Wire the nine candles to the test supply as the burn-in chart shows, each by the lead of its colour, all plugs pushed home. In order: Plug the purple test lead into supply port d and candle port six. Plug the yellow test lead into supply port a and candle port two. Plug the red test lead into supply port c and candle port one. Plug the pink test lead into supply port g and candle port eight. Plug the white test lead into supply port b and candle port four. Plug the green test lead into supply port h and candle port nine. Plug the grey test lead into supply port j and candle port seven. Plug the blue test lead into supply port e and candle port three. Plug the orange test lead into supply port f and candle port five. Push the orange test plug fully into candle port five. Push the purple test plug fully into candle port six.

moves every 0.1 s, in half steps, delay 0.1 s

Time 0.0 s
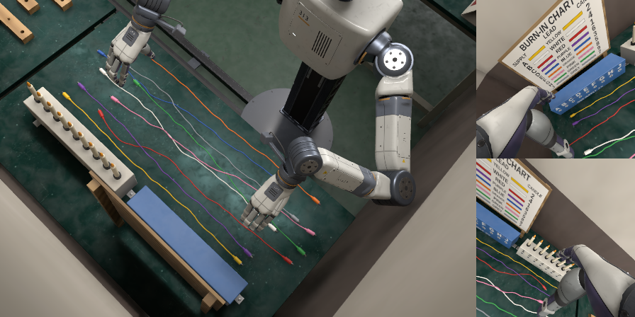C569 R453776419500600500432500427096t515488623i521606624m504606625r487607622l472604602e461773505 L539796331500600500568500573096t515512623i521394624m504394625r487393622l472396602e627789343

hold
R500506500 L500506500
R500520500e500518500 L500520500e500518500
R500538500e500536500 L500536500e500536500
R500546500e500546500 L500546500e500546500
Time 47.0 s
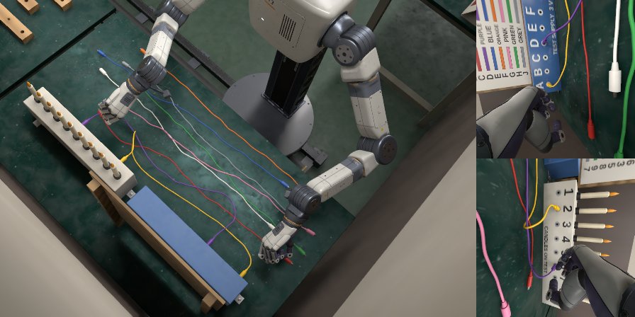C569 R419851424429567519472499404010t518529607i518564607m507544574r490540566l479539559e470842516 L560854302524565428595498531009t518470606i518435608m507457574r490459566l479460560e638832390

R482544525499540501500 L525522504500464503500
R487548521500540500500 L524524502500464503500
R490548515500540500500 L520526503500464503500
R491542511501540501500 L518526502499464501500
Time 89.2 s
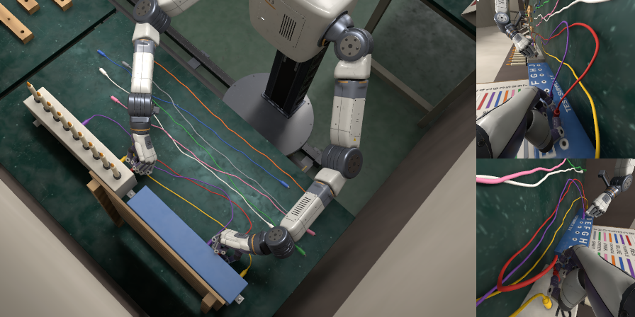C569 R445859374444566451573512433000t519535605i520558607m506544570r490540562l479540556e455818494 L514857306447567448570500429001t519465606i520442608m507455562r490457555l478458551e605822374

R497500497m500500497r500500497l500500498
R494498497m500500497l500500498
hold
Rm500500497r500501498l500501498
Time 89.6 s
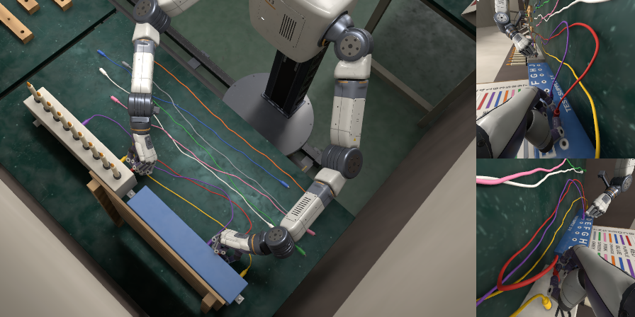C569 R445858374444566451573512433000t519535606i519558608m506544566r490540559l479540553e455818494 L514857306447567448570500428001t519465606i520442608m507455562r490457555l478458551e605822374

hold
hold
R490498495m500501498r500501499l500501499
R486498494500502500500
R485498492
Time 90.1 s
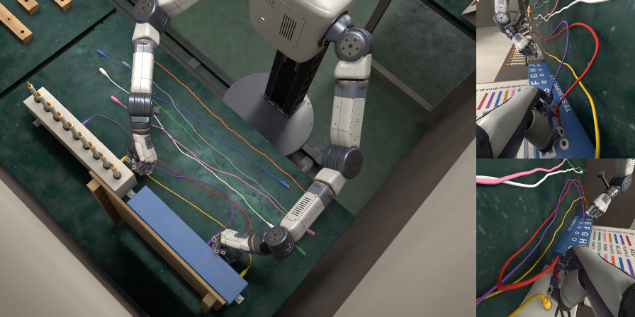C569 R445858374444566451573512433001t520535606i519558608m506544563r490541557l478542551e455818493 L514857306447567448570500429001t519465606i520442608m507455562r490457555l478458551e605822374

R482498490t502517491r499502499 Lt502482490
R479498487
R478500485
hold
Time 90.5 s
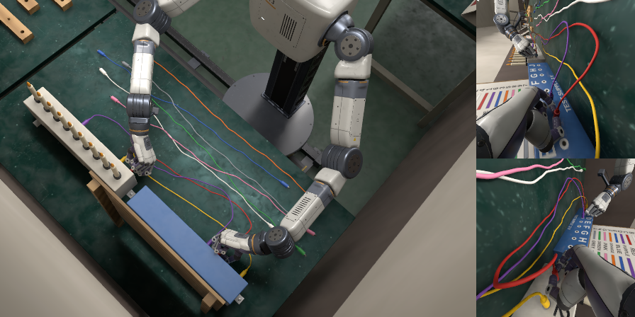C569 R444858373444567451573512433001t523536605i519558607m506545563r490543556l478542551e456818492 L514857306447567448570500429001t519464606i520442608m507455562r490457555l478458551e605822374

hold
R483500494
hold
R483500494499502501500
hold
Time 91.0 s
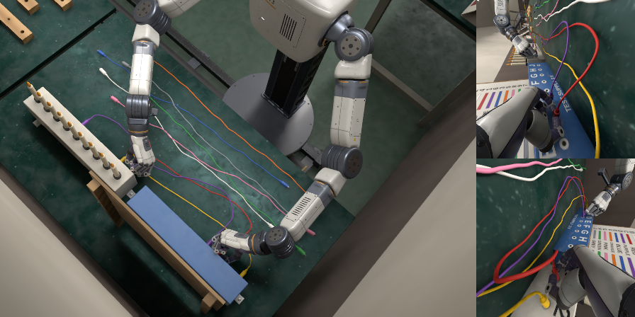C569 R444858373444567451573512433000t523536605i519558607m506545563r490543556l478542551e456817491 L514857306447567448570500429001t519464606i520442608m507455562r490457555l478458551e605822374

hold
hold
R492500497t498508496i501492496
R497502500t499500500i500499500
R503502506500500500500t500498500i500501500
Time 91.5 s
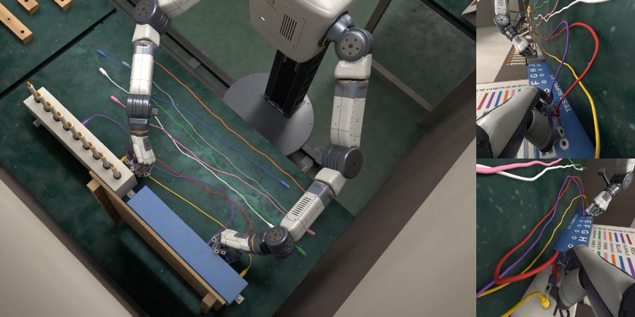C569 R444858373443566451573512432000t523536605i518558607m506545563r490543556l478542551e456818492 L514857306447567448570500428001t519464606i520442608m507455562r490457555l478458551e605822374

R507502510501500499500i500501500
R505504509
hold
R500502500
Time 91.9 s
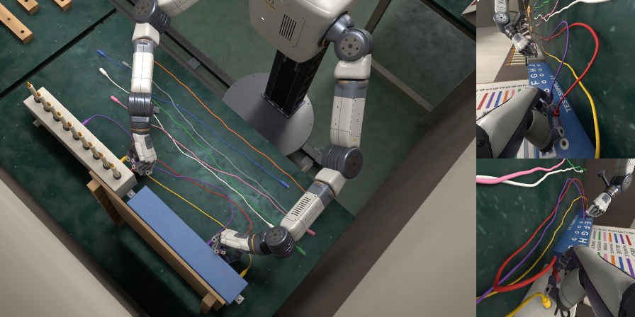C569 R445858374443566451573512433003t523534605i518559608m506545563r490543556l478542551e455818494 L514857306447567448570500428001t519464606i520442608m507455562r490457555l478458551e605822374

hold
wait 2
R499504499
R500504497t501501499i501499499
hold
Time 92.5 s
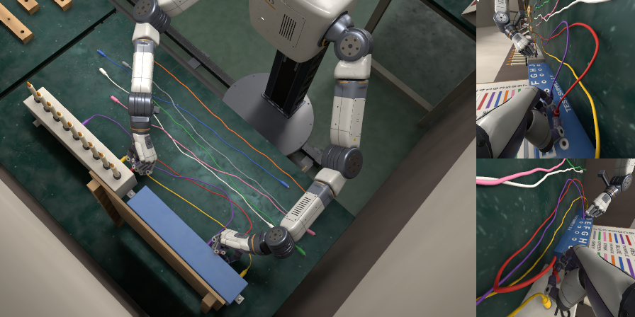C569 R445858374443566451573512433003t523534605i518559607m506545563r490543556l478542551e455818494 L514857306447567448570500428001t519464606i520442608m507455562r490457555l478458551e605822374

hold
Rt494500501i499501500m500499512r500497510l501497508
Rt494506498i500495498m500499510r500497509l501497507
Rt497513494i502489494m500500505r500499504l501499504
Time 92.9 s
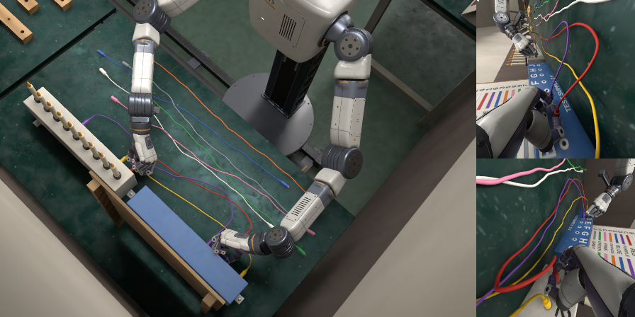C569 R445858374443566451573512433003t523534605i519559607m507544565r490542558l478541553e455818493 L514857306447567448570500428001t519464606i520442608m507455562r490457555l478458551e605822374

R499502499t500517491i503485491m500500497r500500497l501501498
Rr500500497
Rt501516491i502485491m500500497r500500497l500500498
Rm500500497r500501497l500500498
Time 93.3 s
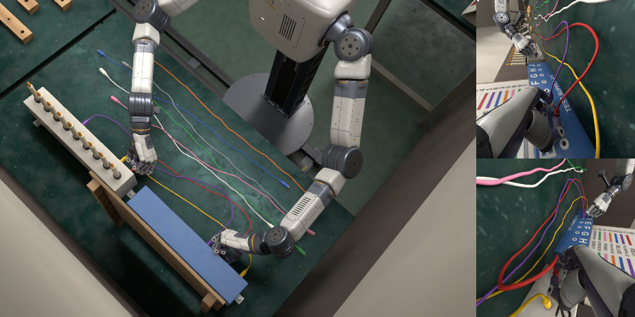C569 R445858374443566451573512432000t519536605i519559607m507543569r490540561l479540555e455818494 L514857306447567448570500429001t519464606i520442608m507455562r490457555l478458551e605822374

R497500497m500500497l500500498
R496498498m500500497r500501497l500501498
hold
hold
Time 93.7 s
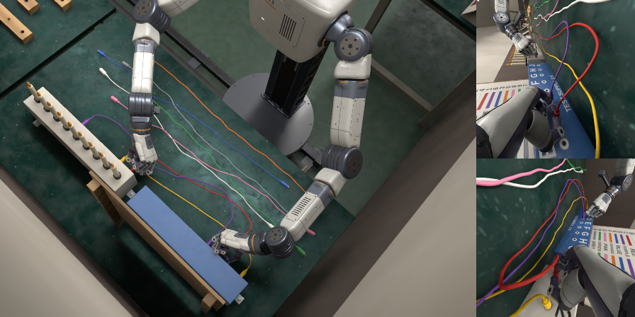C569 R445858374444566451573512433000t519536606i518559607m507543565r490541558l478540553e455818494 L514857306447567448570500428001t519464606i520442608m507455562r490457555l478458551e605822374

Rm500501498r500501499l500501498
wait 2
R490500495
R485498492
R483498491499500501500
